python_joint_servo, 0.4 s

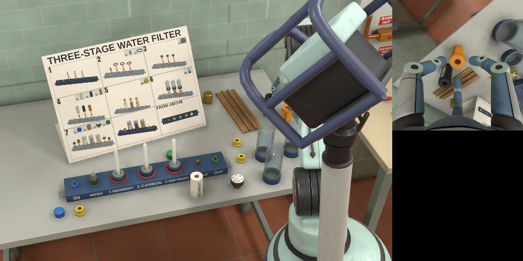R joints 76 48 75 8 56 -136, 136 -594 114, -1 0 -100, 56 83 -1, 52, tips 0 -34 147, 29 17 147, -29 17 147. Torso joints 290. Base. Camera -3 930 1266, 22 -72 -65, -95 -30 1
arm.servo_j([1.320, 0.832, 1.314, 0.134, 0.969, -2.368])
arm.gripper.move(0.052)
arm.move_thumb(0.000, -0.034, 0.147)
arm.move_index(0.029, 0.017, 0.147)
arm.move_middle(-0.029, 0.017, 0.147)
torso.move(0.290)
base.move(0.000, 0.000, 0.000)

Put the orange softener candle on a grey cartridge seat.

arm.servo_j([1.315, 0.875, 1.323, 0.140, 0.918, -2.371])
arm.move_thumb(0.000, -0.033, 0.147)
arm.move_middle(-0.030, 0.017, 0.147)
